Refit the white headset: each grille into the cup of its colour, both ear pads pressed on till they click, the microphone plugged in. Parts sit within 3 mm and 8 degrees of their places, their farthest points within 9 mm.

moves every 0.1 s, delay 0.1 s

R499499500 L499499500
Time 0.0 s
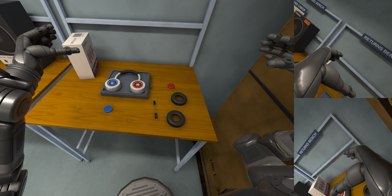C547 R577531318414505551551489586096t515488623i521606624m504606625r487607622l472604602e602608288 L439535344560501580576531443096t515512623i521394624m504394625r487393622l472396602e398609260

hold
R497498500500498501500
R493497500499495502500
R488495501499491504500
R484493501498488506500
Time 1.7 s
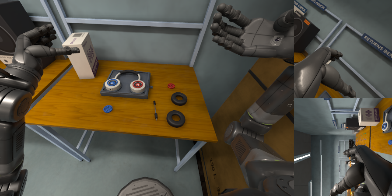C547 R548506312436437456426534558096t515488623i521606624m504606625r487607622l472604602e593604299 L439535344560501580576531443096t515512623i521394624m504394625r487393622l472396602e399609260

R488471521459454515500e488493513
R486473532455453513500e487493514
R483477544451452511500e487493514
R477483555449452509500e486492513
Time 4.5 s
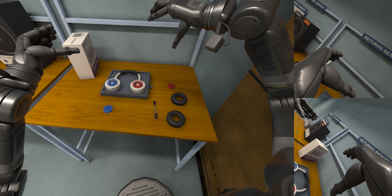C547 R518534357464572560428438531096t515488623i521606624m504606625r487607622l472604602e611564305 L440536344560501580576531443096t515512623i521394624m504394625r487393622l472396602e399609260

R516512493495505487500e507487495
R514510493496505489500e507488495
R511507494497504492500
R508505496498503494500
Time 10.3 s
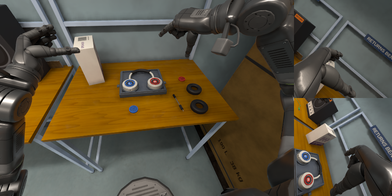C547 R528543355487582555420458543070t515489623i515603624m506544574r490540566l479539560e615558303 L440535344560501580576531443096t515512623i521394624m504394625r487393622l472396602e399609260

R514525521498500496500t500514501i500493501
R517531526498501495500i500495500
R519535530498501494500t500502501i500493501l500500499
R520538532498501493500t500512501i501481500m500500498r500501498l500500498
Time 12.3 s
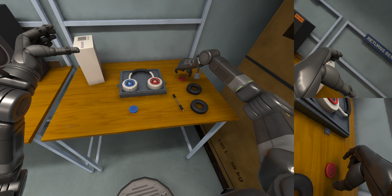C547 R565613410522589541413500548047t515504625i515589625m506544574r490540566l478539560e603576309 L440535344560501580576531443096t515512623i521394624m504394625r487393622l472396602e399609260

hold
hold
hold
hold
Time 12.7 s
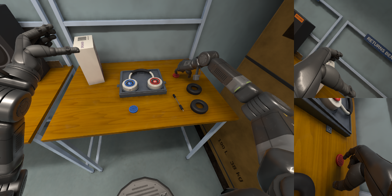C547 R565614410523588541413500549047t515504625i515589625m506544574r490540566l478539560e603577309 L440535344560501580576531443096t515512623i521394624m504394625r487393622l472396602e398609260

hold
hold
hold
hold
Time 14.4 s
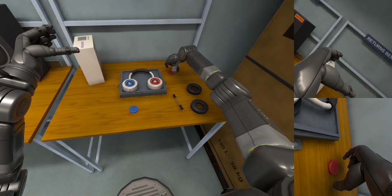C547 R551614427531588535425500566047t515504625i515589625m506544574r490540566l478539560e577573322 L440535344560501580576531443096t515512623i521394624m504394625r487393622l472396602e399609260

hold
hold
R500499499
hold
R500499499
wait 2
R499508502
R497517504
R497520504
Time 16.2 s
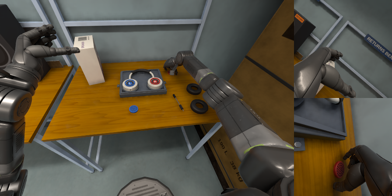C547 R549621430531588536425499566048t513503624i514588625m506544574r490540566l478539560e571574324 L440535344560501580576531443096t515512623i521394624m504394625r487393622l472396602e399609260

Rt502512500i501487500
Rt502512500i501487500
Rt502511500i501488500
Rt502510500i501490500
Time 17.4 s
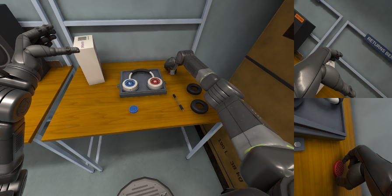C547 R549621429531588536425500566026t514517624i515571625m506544570r490540563l479539557e573574323 L440535344560501580576531443096t515512623i521394624m504394625r487393622l472396602e399609260

R490460484500493500500t501510499i502491499m500500497r500500497l500500498e520488497
R485457477500491500500t500507499i501495499m500500497l500500498e524488496
R478459468500489500500t500506499m500500497r500501498
R472467460499489500500t500507499i501493499m500501498l500501499
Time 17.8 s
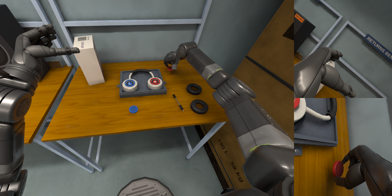C547 R545607424528588538420500559026t515517624i515572625m506544567r490540559l479540554e581571322 L440535344560501580576531443096t515512623i521394624m504394625r487393622l472396602e399609260

R468476455499488500500t500508499i501492499r500501499l500501499
R465486452499489500500t500509499i501491498m500501499r500501498l500501499
R464494451500489500500t500510499i501490498m500500499l500501499
R464499451499489501500t501512499i502489498l500501499
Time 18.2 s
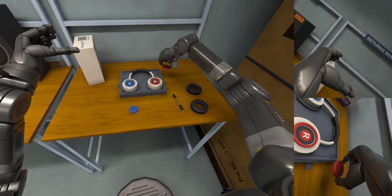C547 R533597408522588542411500546026t514517624i515572625m506545564r490541558l478541552e589571318 L440535344560501580576531443096t515512623i521394624m504394625r487393622l472396602e399609260

R468503455499489501500t501512498m500500499r499501499
R473505462499491500500l500500499
R480508472500493500500
R487511482t500509499i500490498m500500499r500501499
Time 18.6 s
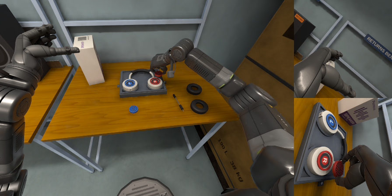C547 R520597391516588545406500534026t514518624i516572626m506545563r490542557l478542551e593574316 L440535344560501580576531443096t515512623i521394624m504394625r487393622l472396602e399609260

R494511491499498500500t500505500i500494499e502503498
R498506497499499500500t500504500i500495499m500500501r500500501l501500501
Rm500499503r500499502l501499502
R500499499r500499503
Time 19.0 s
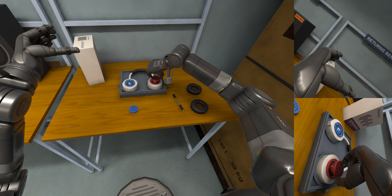C547 R517601387514588545404500530027t514516625i515572625m506545563r490543557l478542551e594576315 L440535344560501580576531443096t515512623i521394624m504394625r487393622l472396602e399609260

Rt501506499m500500502l500499502
hold
R500502500
R499506500
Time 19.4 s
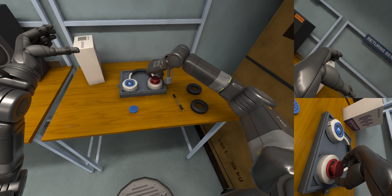C547 R517602387514588545404500530027t514517624i515572625m506544566r490542559l478540554e594576315 L440535344560501580576531443096t515512623i521394624m504394625r487393622l472396602e399609260

R499508500
R499506499
R500504499
R500502499
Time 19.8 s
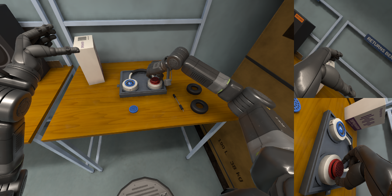C547 R516604387514588544404500530027t514517624i515572625m506544566r490542559l478540554e593577315 L440535344560501580576531443096t515512623i521394624m504394625r487393622l472396602e399609260

hold
hold
R500499499500499500500t500504500i500496500m500500501
R500499499500498500500t500501500i500499500m500500501
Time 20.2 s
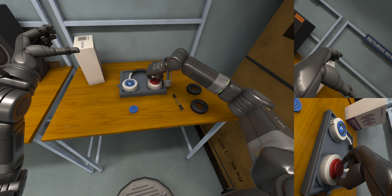C547 R516605387514588545404500530027t514517624i515572625m506544566r490542559l478540554e593577315 L440535344560501580576531443096t515512623i521394624m504394625r487393622l472396602e399609260

Rt500499500i500501500m500500499
R500497498501498500500t500499500m500500499
R499491496t500498500i500502500
R496485492500498500500t500497500i500502500
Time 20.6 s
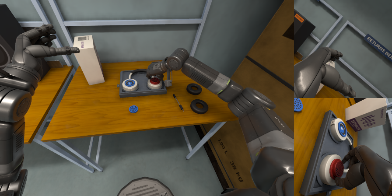C547 R516605387513588545404500527029t514515624i515573626m506544566r490542559l478540554e594577315 L440535344560501580576531443096t515512623i521394624m504394625r487393622l472396602e399609260

R488486482499496500500t500495500i500508500m500500502r500499501l500500501
R480492470499492501500t500490500i500513500m500499505r500498503l501499503
R474501460499490500500t501490500i500514500m500500506r500498503l501498503
R471507455499489500500t501494500m500500505r500498503l501499503
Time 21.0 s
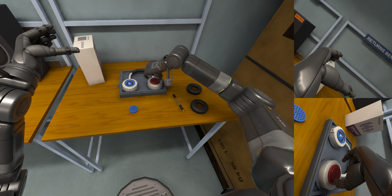C547 R511601379509589545402500520041t514508624i515584626m506544569r490540561l478540556e594577315 L440535344560501580576531443096t515512623i521394624m504394625r487393622l472396602e399609260

R468511452498488500500m500500504r500500502
R468514452498487500500r500500502l500500502
R469514454498488500500r500500502
R471514457499488500500r500500502l500500502
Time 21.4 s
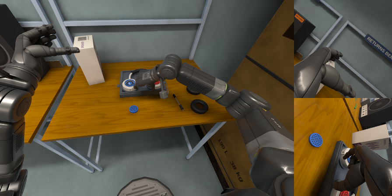C547 R498606361502589545400500503048t515504624i515590626m506544574r490540564l479539558e591581315 L440535344560501580576531443096t515512623i521394624m504394625r487393622l472396602e399609260

R476514463499490500500
R480514469499491500500e492507500
R487513479499494501500
R493512487499496501500
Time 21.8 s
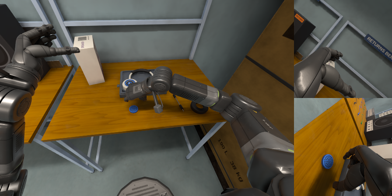C547 R488612347496590543400501490048t515504624i515590626m506544574r490540566l479539560e587585315 L440536344560501580576531443096t515512623i521394624m504394625r487393622l472396602e399609260

R497508494
R499503498
hold
hold
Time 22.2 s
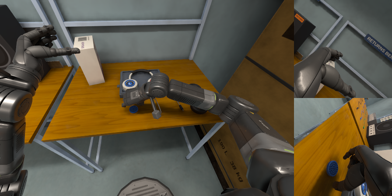C547 R487615345495590543401500488048t515504624i515590626m506544574r490540566l479539560e587586315 L440536344560501580576531443096t515512623i521394624m504394625r487393622l472396602e399609260

hold
R501507498t500505500i500496500
R501514497t500511500i500490500
R502517496t500512500i500489500
R501513497t500511500i500489500
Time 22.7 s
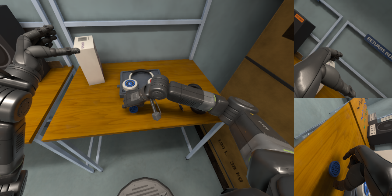C547 R487618345495590542401500488041t515508624i515586626m506544574r490540566l479539560e587588314 L440536344560501580576531443096t515512623i521394624m504394625r487393622l472396602e399609260

R501508498t500509500i500488500
R500504499t500509500i500488500
Rt501505500i501497500
R501503500500500499500t502502500i501495499l500500499
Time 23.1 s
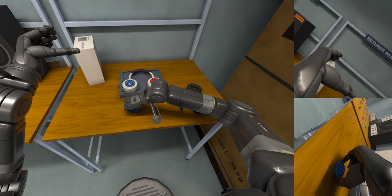C547 R487621345494590543401499488026t513518625i514574626m506544574r490540566l479539560e588589313 L440536344560501580576531443096t515512623i521394624m504394625r487393622l472396602e399609260

Rt502506499i502491498m500500497r500501498l501500498
Rt502509498i502487497r500500497l501500497
Rt502510498m500500497r500500497
Rt502513498i502486498m500500497r500500497l501500497
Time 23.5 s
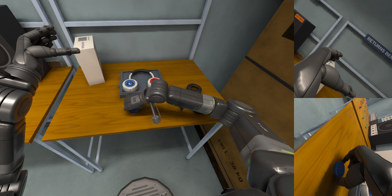C547 R487621345494590543401500488026t514517624i515573625m506544571r490540563l479539557e588589313 L440536344560501580576531443096t515512623i521394624m504394625r487393622l472396602e399609260

Ri502487498m500500497r500500497
hold
Rt502512499m500500497r500500497l500500498
hold
Rt502512498m500500497r500501497l500501498
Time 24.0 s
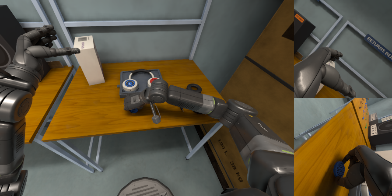C547 R487621345494590543401499488026t514518624i515573625m506544567r490540559l479539554e588589313 L440536344560501580576531443096t515512623i521394624m504394625r487393622l472396602e399609260

R501499501
R501493502m500500497l500501498
R500482506
R499470508t501508499i501491499m500501498r499501499l500501499
R497462513t500505499i500494499m500501500r499502500
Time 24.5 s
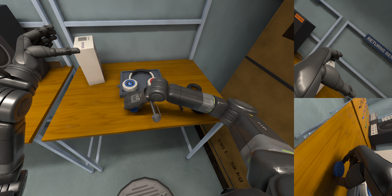C547 R487617346495590543401500488026t515518624i515573625m507544563r490541557l479540552e587586315 L440536344560501580576531443096t515512623i521394624m504394625r487393622l472396602e399609260

R496456520t500506499m500500502l500501501
R494457530m500500503r500501502l500500502
R492463540r500500502
R491474547
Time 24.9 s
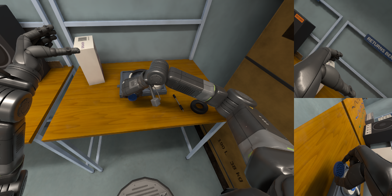C547 R485602355495590543401500488027t515517624i514573625m506544565r490542558l478541553e581578320 L440536344560501580576531443096t515512623i521394624m504394625r487393622l472396602e399609260

R490486551t500508499i501493499m500500501
R491497548t500509499i501491499r500500499
R492504541t500510499m500500499r500500498l501500499
R495508530t501511499i502489498m500500498r500501498l500501498
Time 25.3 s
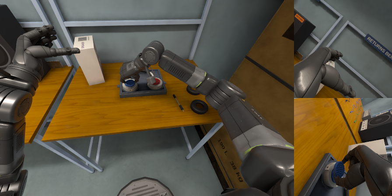C547 R481597375495591542401500488027t515517624i514573626m506544566r490542559l478541553e570574324 L440536344560501580576531443096t515512623i521394624m504394625r487393622l472396602e399609260

R497511518t500512498i502488497m500500497r500501498
R499510507t500513498i502487497
Rt500509499i501491499
R501501499t500505499i500495499m500500501
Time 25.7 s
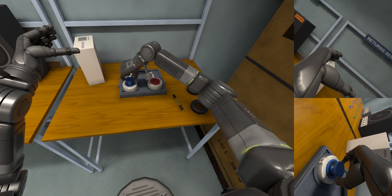C547 R480601381495590542401500488026t514517624i515572625m506544563r490543557l478542551e567575324 L440536344560501580576531443096t515512623i521394624m504394625r487393622l472396602e399609260

Rt501506499m500500502r500499501l501499501
Ri501494499r500499502l501499502
Rm500500502
R500502500t500508499i501492499
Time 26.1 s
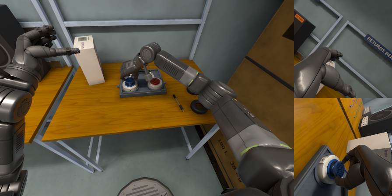C547 R480602381495590543401500488027t515517624i515573625m506544565r490542558l478541553e567575324 L440536344560501580576531443096t515512623i521394624m504394625r487393622l472396602e399609260

R500506499t500509499i501491499
R500508499t500510499i501490498m500500499r500501499l500500499
R500508499t501509499i501491498m500500498r500501498
R500505500t500506500i500494499m500500499r500500499
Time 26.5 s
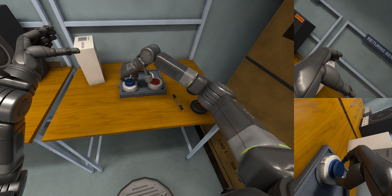C547 R480604381495590543401500488026t514517624i515573626m506544566r490542558l478541553e567577323 L440536344560501580576531443096t515512623i521394624m504394625r487393622l472396602e399609260

R500503499m500500501r500499501l500500501
Rt501508499i501494499
R501501499
Rt501509499i502493499l501500500
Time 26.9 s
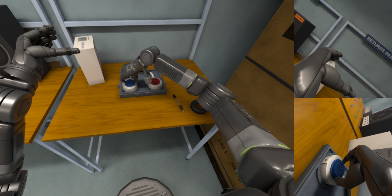C547 R480605382495590543401500488027t514517625i514573625m506544566r490542559l478541553e567577323 L440536344560501580576531443096t515512623i521394624m504394625r487393622l472396602e399609260

Rt500510499i501491499m500500499r500501499
Ri501490499m500500498r500501498l500501499
Rt500512498i502488498l500501498
Rt500513498i502488498m500500498
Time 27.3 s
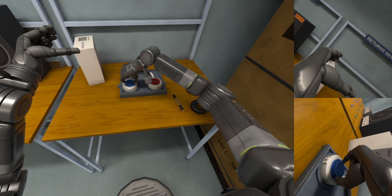C547 R480605382495590543401500488026t514517625i514573625m506544565r490542557l478541552e567577323 L440536344560501580576531443096t515512623i521394624m504394625r487393622l472396602e399609260

Rt500507499i501494499m500500499l501500500
R501501499500499500500t501500500i499500500m500500501r500500501l500499501
R501501499500498500500t501499500i500501500
R501500499t500498500i500502500
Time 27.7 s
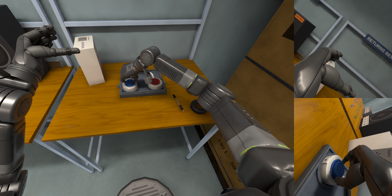C547 R480605382494590543401499487028t514516624i514573625m506544564r490542557l478541552e567578323 L440536344560501580576531443096t515512623i521394624m504394625r487393622l472396602e399609260

R503495499500499499500t500498500i500503500
R505488498t500497500i500503500e505491502
R515483495500502500500t500493500i501509500m500499504r500499502l501499502
R528486489499505500500t500488500i501513500m500500506r500498504l501498503
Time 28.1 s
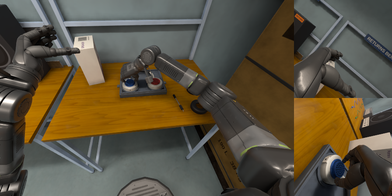C547 R481603381494590543401500486032t514513625i514577625m506544565r490542558l478541552e570575323 L440536344560501580576531443096t515512623i521394624m504394625r487393622l472396602e399609260

R541492485499508500500t501485500i501517500m500500506r500500504l501499505
R550498482499509500500t500483500i500517500m500500505r500500504
R555502481499510500500t500485498i500513499l500500503
R556504480499511500500t500492499i500508499m500500502r500500502
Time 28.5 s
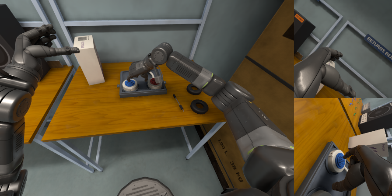C547 R497600375498591542400500497062t515494625i515599626m506544572r490541563l479539557e587576318 L440535344560501580576531443096t515512623i521394624m504394625r487393622l472396602e399609260

R557506480499512500500r500500502l500500502
R556507480499511500500m500500501
R557507480499511499500r500499501
R556506480499511500500
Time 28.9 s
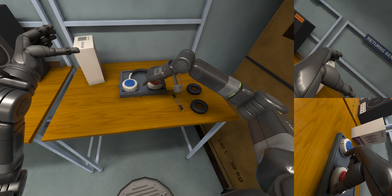C547 R519603368505591541401500512069t515490624i515603624m506544574r490541565l479539560e607577306 L440535344560501580576531443096t515512623i521394624m504394625r487393622l472396602e399609260

R556506480499511500500r500499501e545485460
R556506480499511500500
R556507479499511500500
R557507479499511500500
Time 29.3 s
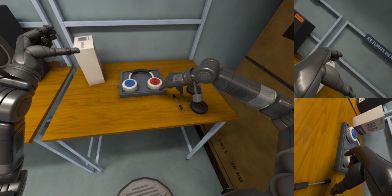C547 R539605361510591540403500525069t515489623i515603624m506544574r490540566l479539560e620572294 L439536344560501580576531443096t515512623i521394624m504394625r487393622l472396602e399609260

R555507481499511500500
R554507482500511499500
R548508483500510500500
R541509485499509500500
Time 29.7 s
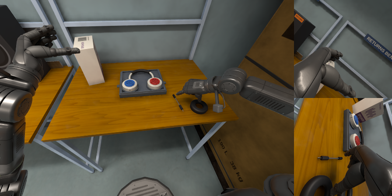C547 R563609352516591537409500541069t515489623i515603624m506544574r490540566l479539560e634558270 L439536344560501580576531443096t515512623i521394624m504394625r487393622l472396602e398609260

R530510489499507500500
R519511493
R509509496500502500500
R503505498
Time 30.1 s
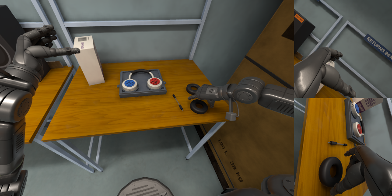C547 R575613348519592535412500548069t515489623i515603624m506544574r490540566l479539560e636551263 L439536344560501580576531443096t515512623i521394624m504394625r487393622l472396602e398609260

hold
R499499500
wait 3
R499499501
hold
hold
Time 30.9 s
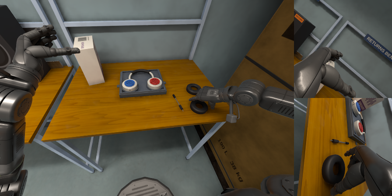C547 R575614348519592535413500549069t515489623i515603624m506544574r490540566l479539560e636551263 L439536344560501580576531443096t515512623i521394624m504394625r487393622l472396602e398609260

hold
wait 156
R499505500
R500511500
R500514499
